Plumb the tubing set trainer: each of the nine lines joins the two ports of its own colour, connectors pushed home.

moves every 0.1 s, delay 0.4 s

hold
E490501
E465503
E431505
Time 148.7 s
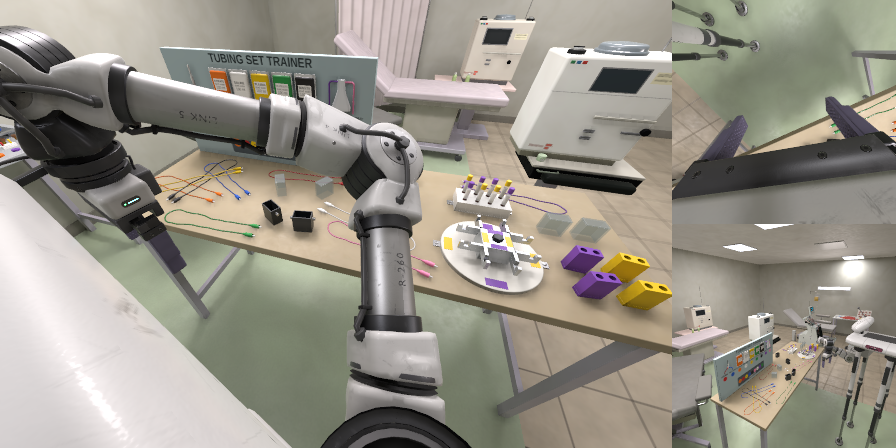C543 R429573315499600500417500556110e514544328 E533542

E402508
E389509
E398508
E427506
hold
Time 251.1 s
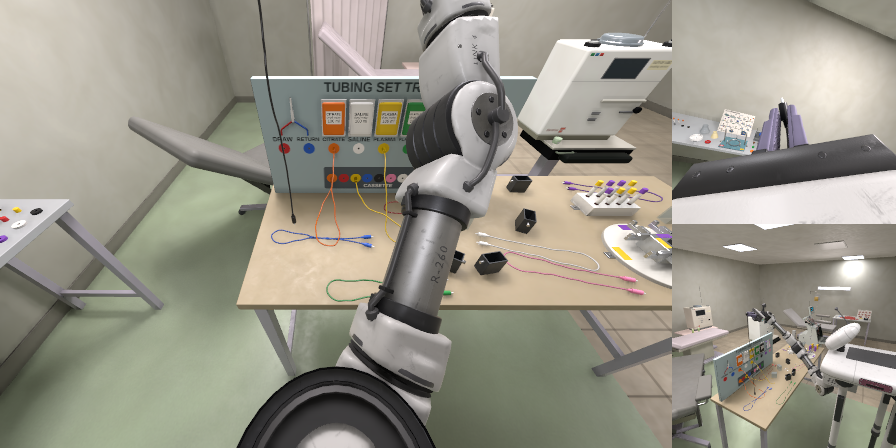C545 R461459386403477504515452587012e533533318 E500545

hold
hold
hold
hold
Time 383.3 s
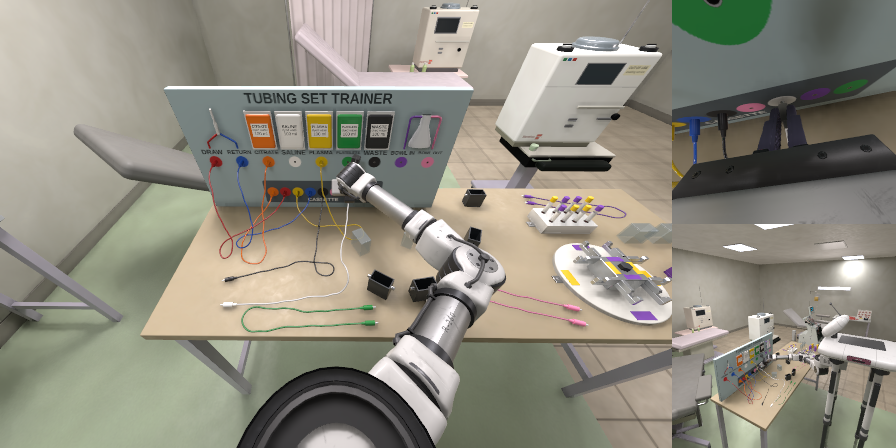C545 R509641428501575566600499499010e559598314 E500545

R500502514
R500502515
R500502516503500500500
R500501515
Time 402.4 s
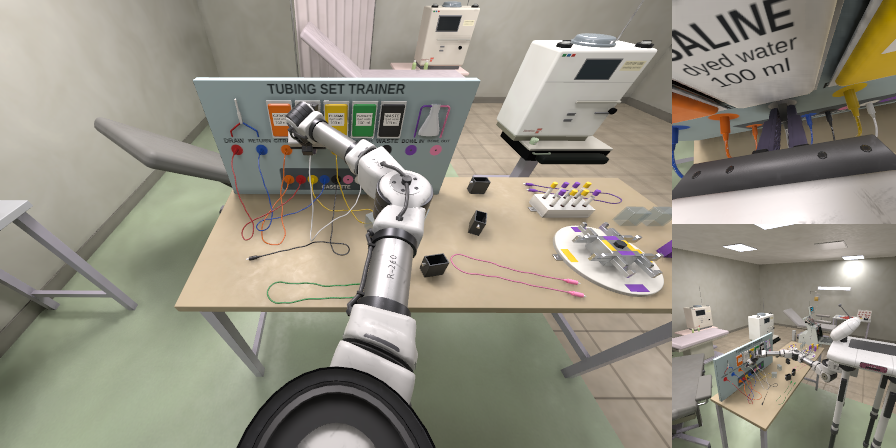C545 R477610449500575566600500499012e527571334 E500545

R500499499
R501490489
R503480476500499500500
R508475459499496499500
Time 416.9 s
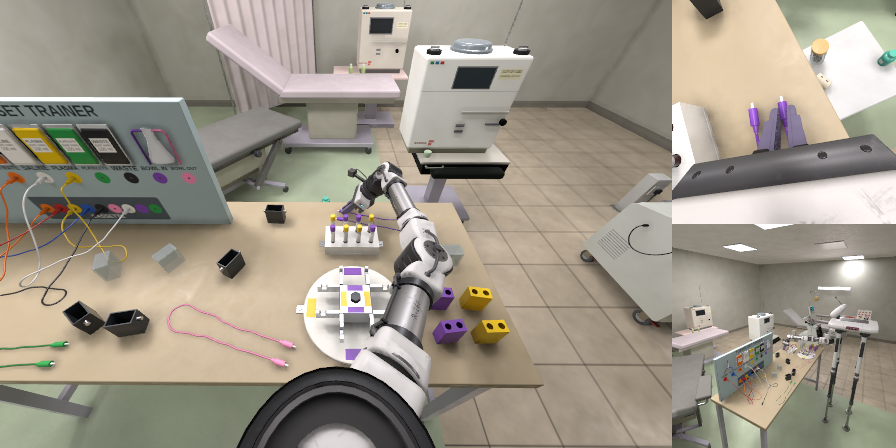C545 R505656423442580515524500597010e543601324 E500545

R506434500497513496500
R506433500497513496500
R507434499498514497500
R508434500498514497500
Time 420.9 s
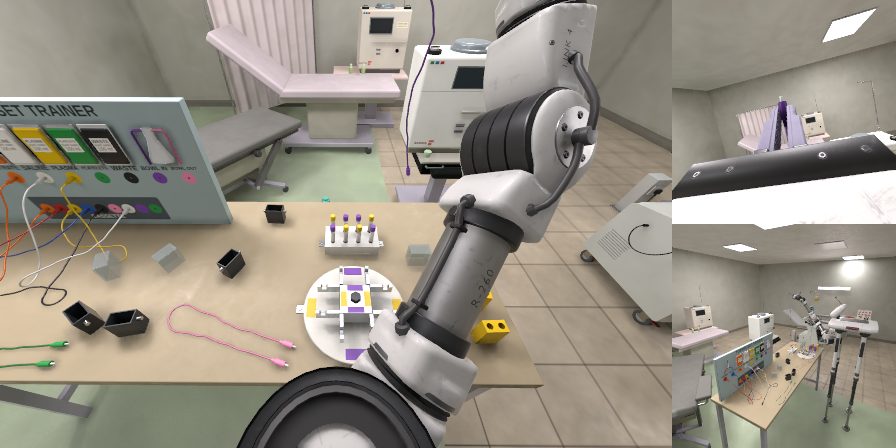C545 R539440420503462593600502498010e545532309 E500545

B499502500
B499506500
B498511500
B497515500
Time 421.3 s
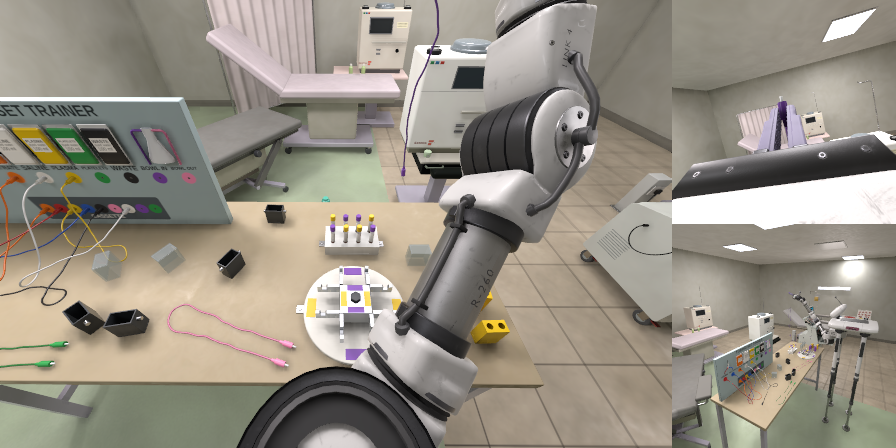C545 R539440420503462593600502498010e545532309 E500545

B495519500
R500499500 B494524500
B493528500
B493531500
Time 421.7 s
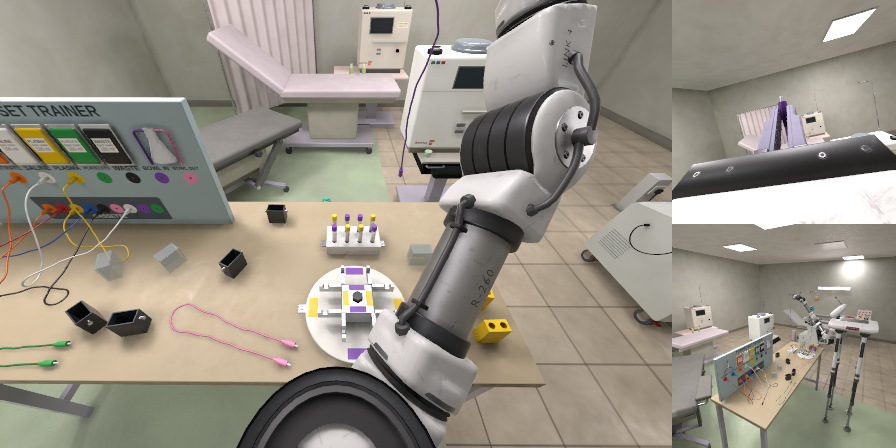C545 R539440420503462593600502498010e544532309 E500545

B492534500
B491537499
B490540499
B490542500
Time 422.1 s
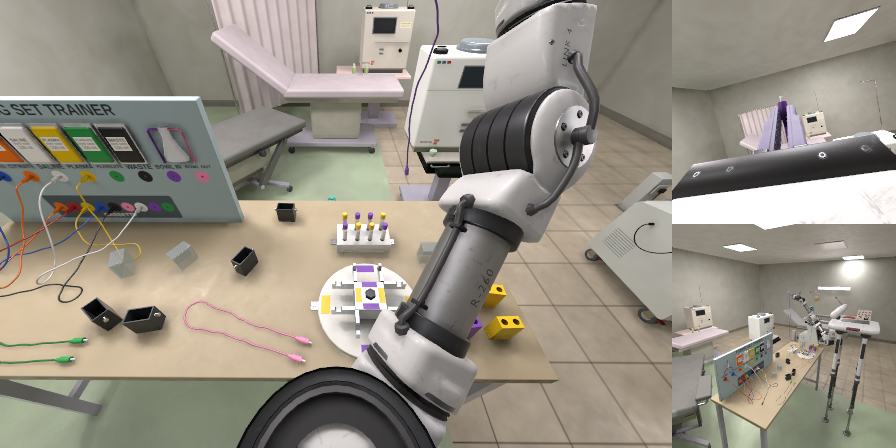C545 R539440420503462593600502498010e543532309 E500545

B490544500
B489546500
B489547500
B488548500
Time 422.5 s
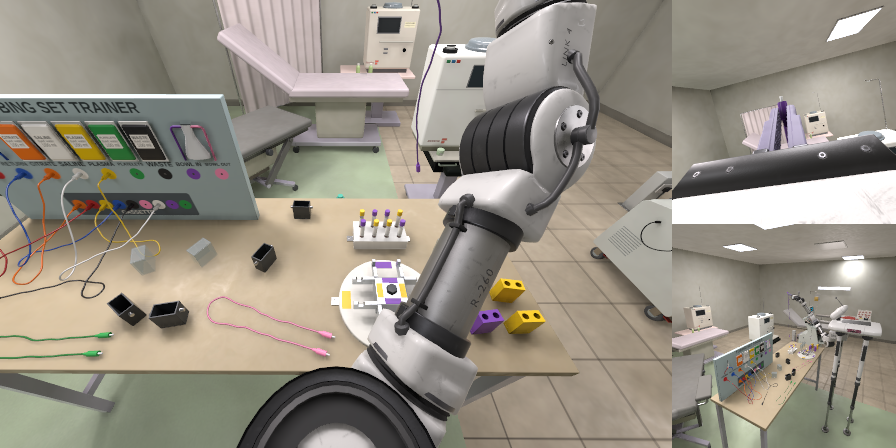C545 R539440420503462593600502498010e543532309 E500545

B489548499
B489547499
B489546500
B489545500
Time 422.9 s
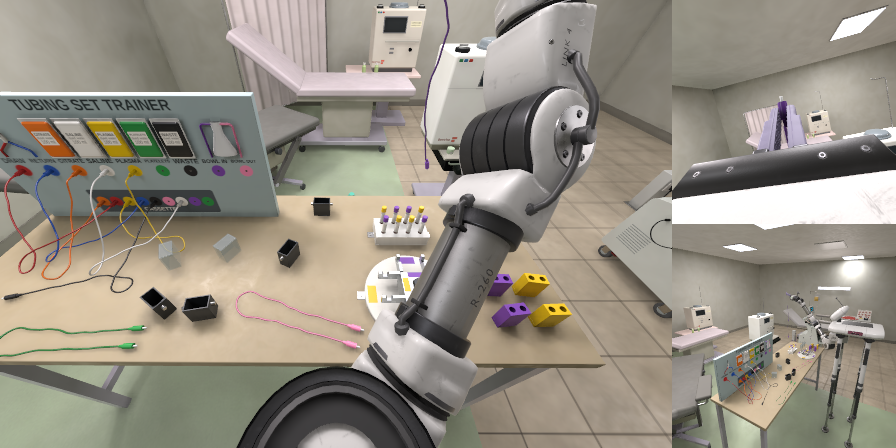C545 R539440420503462593600502498010e545532309 E500545

B489544500
B490542500
B490540500
B491537500
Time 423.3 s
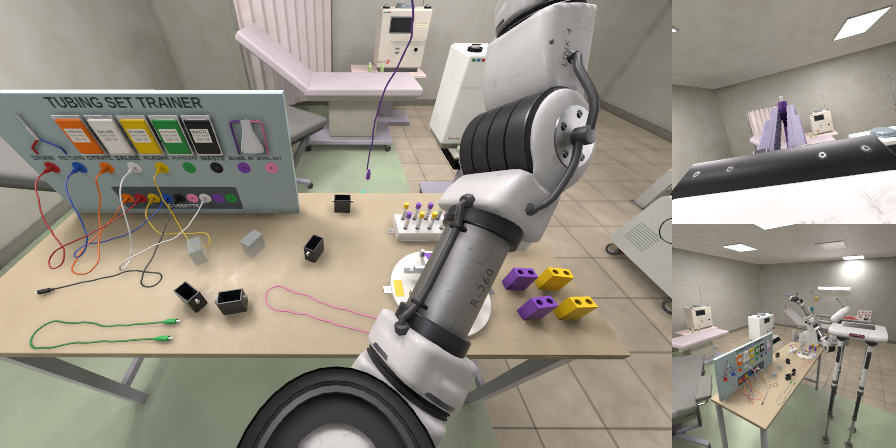C545 R539440420503462593600502498010e543532309 E500545

B492534499
B493530500
B494527500
B495523500
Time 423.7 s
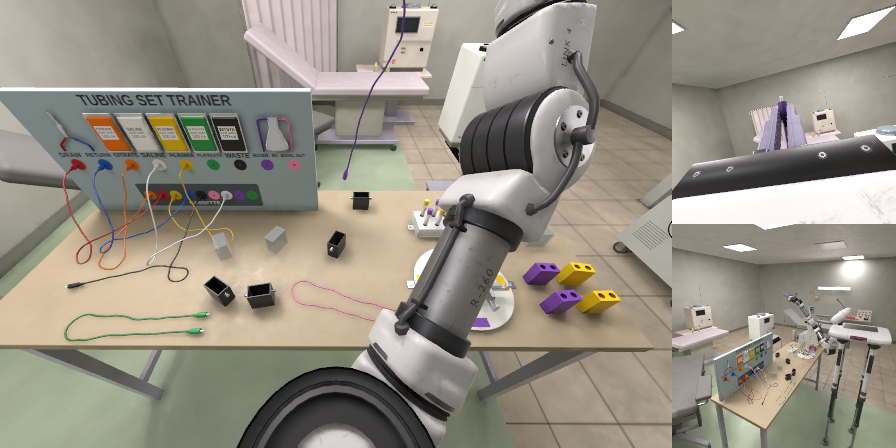C545 R539440420503462593600502498010e543532309 E500545

B496519500
B496514500
B497510500
hold
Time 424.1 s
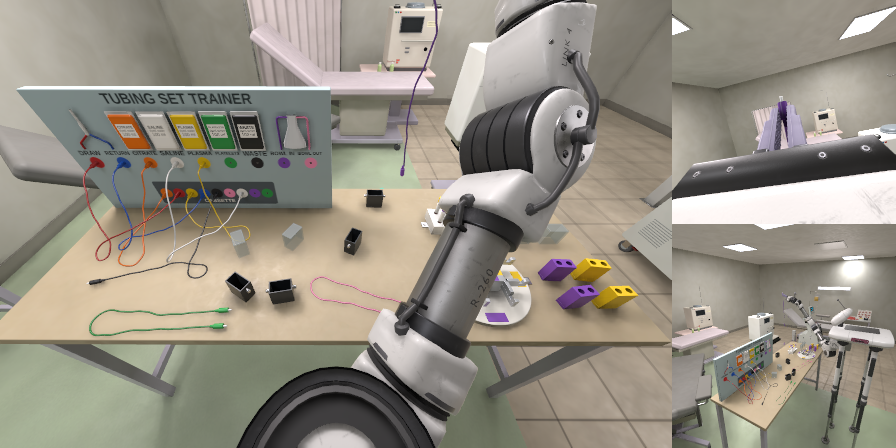C545 R539440420503462593600502498010e545532309 E500545

hold
hold
hold
hold
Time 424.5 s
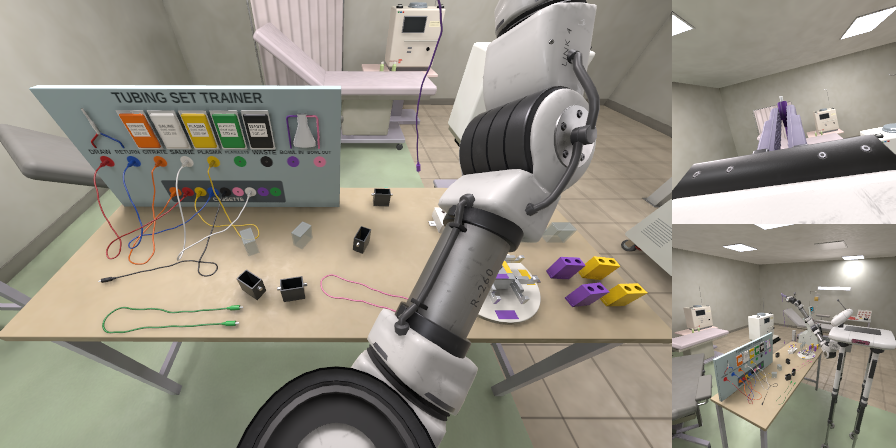C545 R539440420503462593600502498010e545532310 E500545

hold
hold
hold
hold
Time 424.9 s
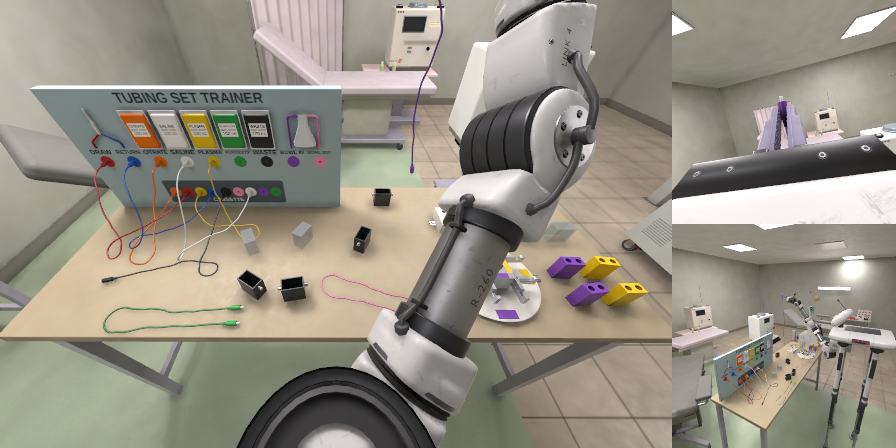C545 R539440420503462593600502498010e545532309 E500545

hold
hold
hold
hold
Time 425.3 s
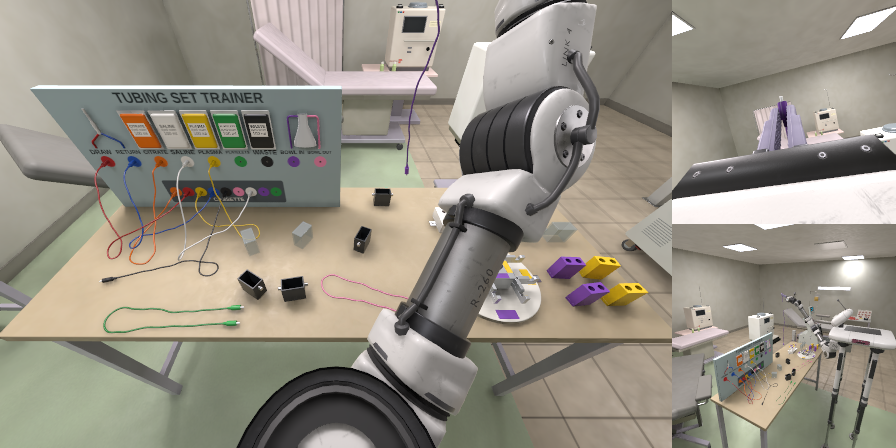C545 R539440420503462593600502498010e545532309 E500545

R504504488
R509508476
R516512464
R518514459
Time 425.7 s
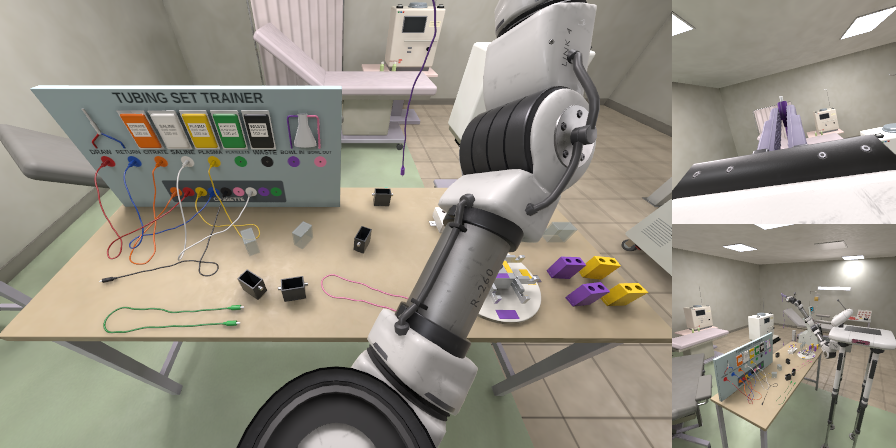C545 R539440420503462593600502498010e545532309 E500545

R517515458
R515515461
R513515466
R511514471
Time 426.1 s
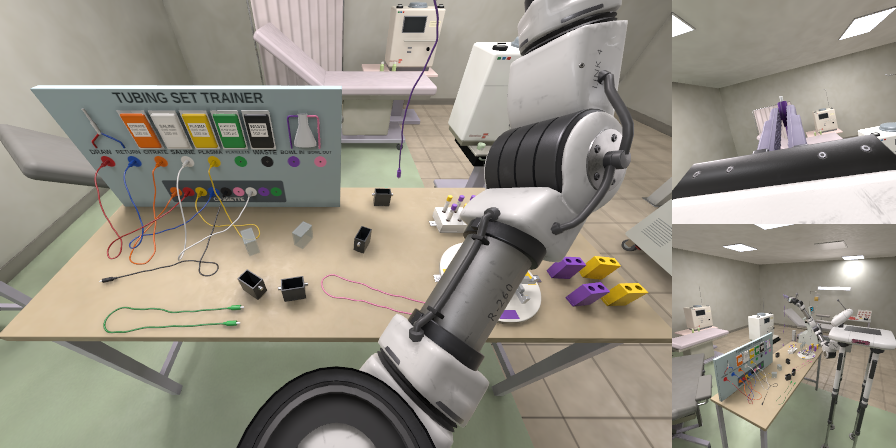C545 R542442411503462592600502498010e554536305 E500545

R509513476
R508513480499500500500
R506512484
R504509488
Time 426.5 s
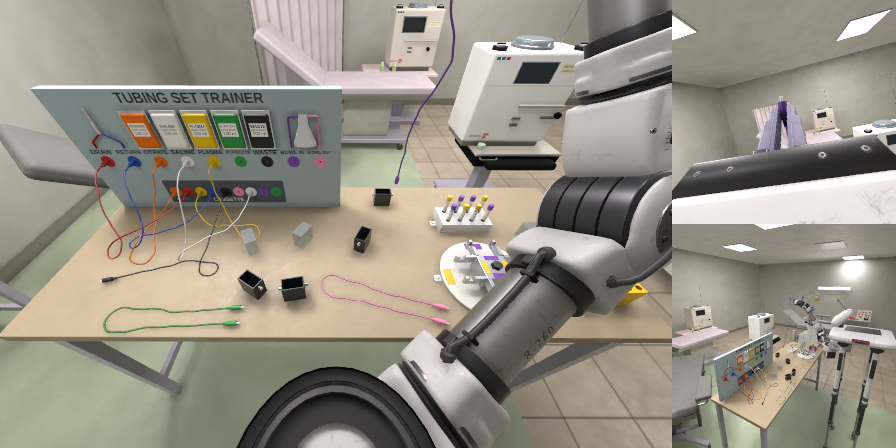C545 R549448395503462592600503498010e567545295 E500545

R503505494
hold
R500500500
hold
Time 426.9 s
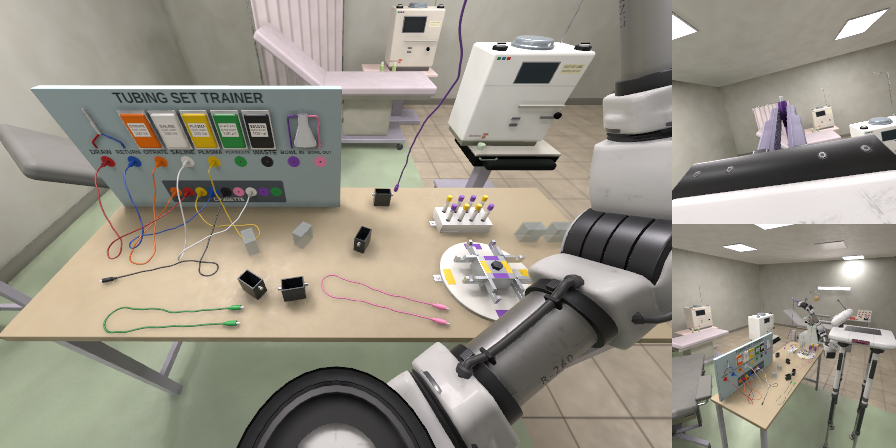C545 R552453386503462593600503498010e573551289 E500545

hold
hold
hold
hold
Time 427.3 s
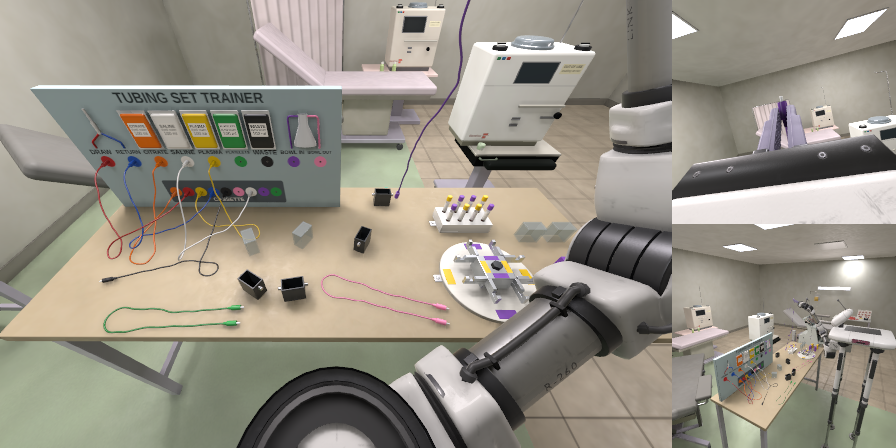C545 R553454385503462593600503498010e575552288 E500545

hold
hold
hold
hold
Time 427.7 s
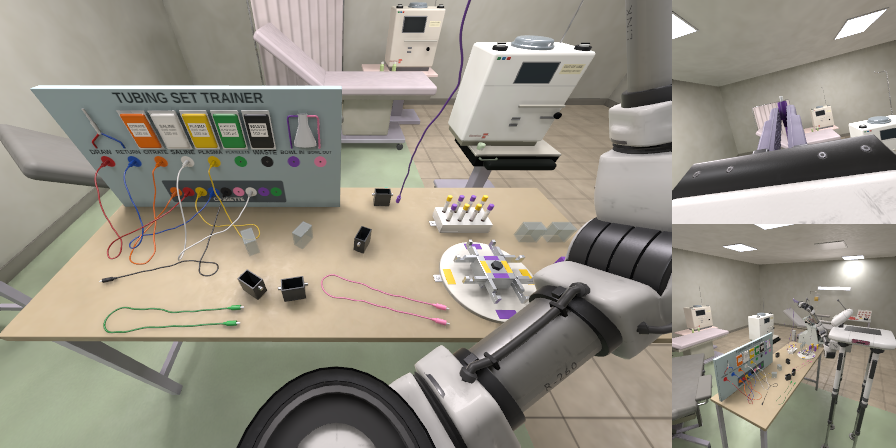C545 R552454385503462593600503498010e575552288 E500545

hold
hold
hold
hold
